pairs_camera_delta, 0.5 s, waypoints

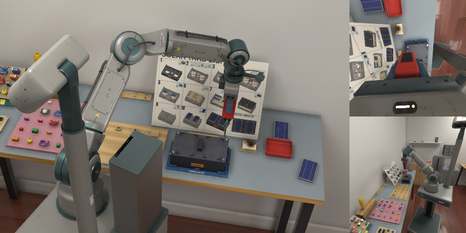R 191 -41 1830, -3 73 69, -18 67 -72, 42. Base. Camera 1453, 3 -73 -69

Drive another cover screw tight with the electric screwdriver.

position x=+10 y=+1 z=-2 rotation rx=+0.1 ry=+0.2 rz=-0.2 grip=-10 | base forward=+0 left=+0 turn_left=+0.0
